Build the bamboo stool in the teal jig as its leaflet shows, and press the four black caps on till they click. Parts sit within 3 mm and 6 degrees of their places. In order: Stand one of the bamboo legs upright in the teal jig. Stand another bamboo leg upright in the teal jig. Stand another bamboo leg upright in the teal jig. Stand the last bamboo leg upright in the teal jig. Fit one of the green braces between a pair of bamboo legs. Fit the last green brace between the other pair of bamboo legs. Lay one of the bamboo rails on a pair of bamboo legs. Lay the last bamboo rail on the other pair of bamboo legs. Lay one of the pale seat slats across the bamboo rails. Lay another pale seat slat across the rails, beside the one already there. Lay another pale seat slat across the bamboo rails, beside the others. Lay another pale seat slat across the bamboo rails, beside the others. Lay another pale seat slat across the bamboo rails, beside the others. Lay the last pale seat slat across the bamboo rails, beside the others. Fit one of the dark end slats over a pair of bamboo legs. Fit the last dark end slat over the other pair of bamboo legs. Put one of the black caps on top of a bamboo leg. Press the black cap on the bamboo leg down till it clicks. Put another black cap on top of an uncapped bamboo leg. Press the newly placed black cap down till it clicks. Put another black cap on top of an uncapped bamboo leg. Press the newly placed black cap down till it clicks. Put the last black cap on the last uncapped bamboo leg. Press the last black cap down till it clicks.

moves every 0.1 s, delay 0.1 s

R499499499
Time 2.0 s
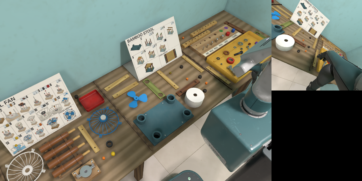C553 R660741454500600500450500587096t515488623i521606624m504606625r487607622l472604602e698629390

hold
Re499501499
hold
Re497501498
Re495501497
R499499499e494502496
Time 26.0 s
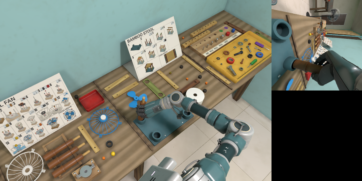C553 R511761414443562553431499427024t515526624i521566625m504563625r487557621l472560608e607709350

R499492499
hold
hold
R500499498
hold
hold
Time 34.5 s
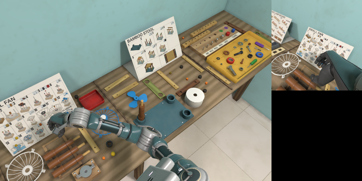C553 R406741371468593481426488567038t515521624i521573625m504573625r487574622l472576609e517733356

hold
hold
R500499499500500500500
B500499500
B499493500
B499484500
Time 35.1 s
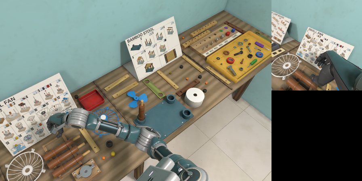C553 R406741371468593480427489568038t515521624i521573625m504573625r487574622l472576609e516733356

B498479500
B498483500
hold
hold
hold
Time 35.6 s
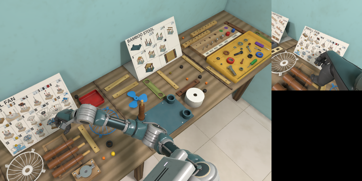C553 R413741375467592480427489568038t515521624i521573625m504573625r487574622l472576609e522733360

hold
hold
hold
hold
hold
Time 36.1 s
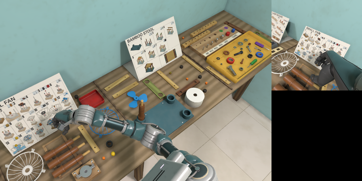C553 R412741374467592480427489568038t515521624i521573625m504573625r487574622l472576609e521733359

hold
R495502497499501500500
R490506496498502500500
R485514494497503500500
R482523493496504500500
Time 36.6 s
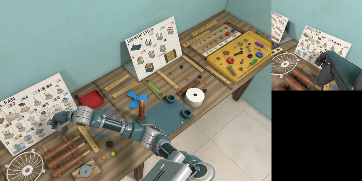C553 R409743374467592479429490569038t515521624i521573625m504573625r487574622l472576609e519733358

R481533493494505500500
R482541494493506501500
R486548495494506501500
R492549497496505500500
R496545498497503500500
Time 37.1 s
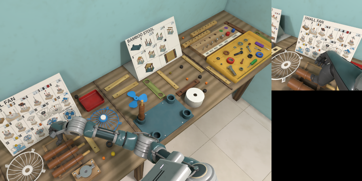C553 R400764371464589472435498576038t515521624i521573625m504573625r487574622l472576609e513738350

R498537498498502500500
R499527498
R500517498
R500507499
R500501499
